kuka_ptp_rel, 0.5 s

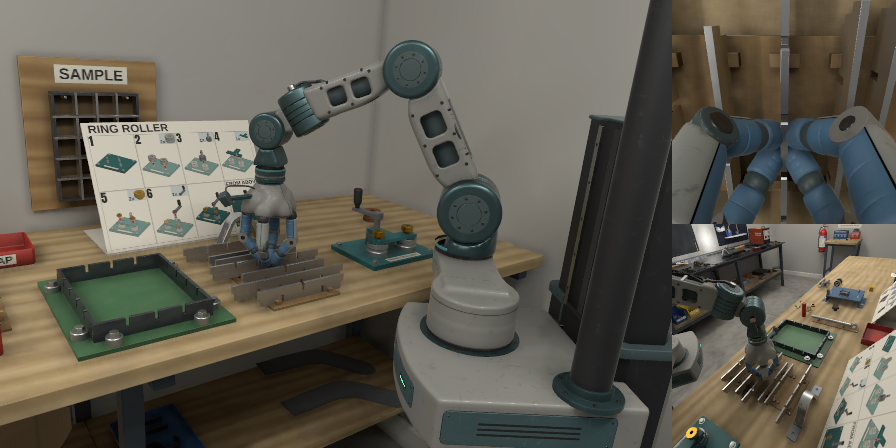R joints 97 -82 21 103 0 57 84, 412 -264 39, 0 0 -100, -15 -99 0, 5, tips 0 -12 156, 13 0 156, 0 12 156, -12 0 156. Torso joints 535. Base. Camera 314 793 440, -3 -96 -29, -100 2 6

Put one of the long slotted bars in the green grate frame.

PTP_REL {A1 -6.91, A2 2.74, A3 -1.73, A4 -6.84, A5 -0.19, A6 8.48, A7 -8.01}
GRIP(0.0)
